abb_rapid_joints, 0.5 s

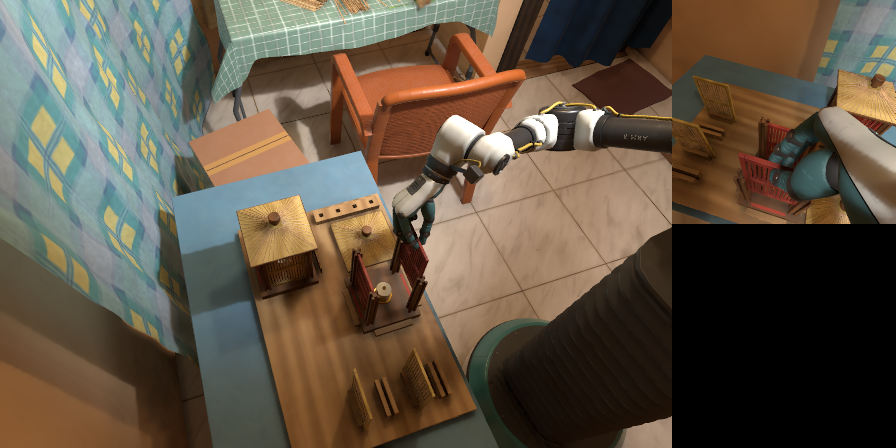R joints 13 54 110 64 -72 38, 492 -368 288, 2 47 -88, 98 -17 -6, 1, tips 15 37 125, 24 53 126, 7 53 125, -10 42 58, -21 41 53. Torso joints 431. Base. Camera 844 -23 1100, -23 -47 -85, -91 42 1
MoveAbsJ [12.6,54.5,109.5,64.2,-71.5,37.5], vmax, fine, tool0;
g_MoveTo 1.4;
Set_thumb [15.2,36.8,125.0];
Set_index [23.7,52.9,125.9];
Set_middle [6.9,53.5,125.5];
Set_ring [-10.4,42.1,57.6];
Set_little [-21.4,41.3,53.1];
Set_torso [430.8];
Set_base [0.0,0.0,0.0];

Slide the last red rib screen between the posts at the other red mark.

MoveAbsJ [8.8,45.4,104.1,56.0,-68.2,29.8], vmax, fine, tool0;
g_MoveTo 0.0;
Set_thumb [16.9,43.9,123.0];
Set_index [22.8,47.8,123.6];
Set_middle [6.5,50.2,123.8];
Set_ring [-10.2,41.9,57.5];
Set_little [-20.7,41.3,53.5];
Set_base [-0.1,0.0,0.0];
